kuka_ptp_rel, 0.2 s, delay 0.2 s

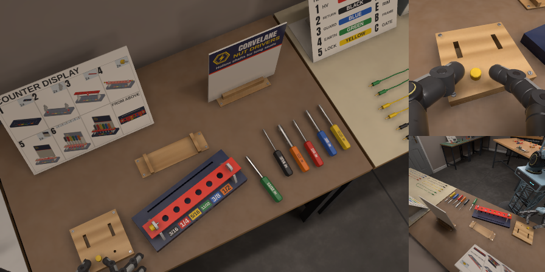R joints -77 54 9 142 -125 76 -80, 304 448 872, 80 37 -47, 42 -91 0, 30, tips 0 -28 176, 30 125 157, 0 26 178, -30 125 157. Torso joints 558. Base. Camera 207 113 2275, 38 11 -92, 30 -95 1

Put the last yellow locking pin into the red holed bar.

PTP_REL {A1 0.01, A2 1.30, A3 -0.30, A4 -0.77, A5 -0.46, A6 0.25, A7 0.47}
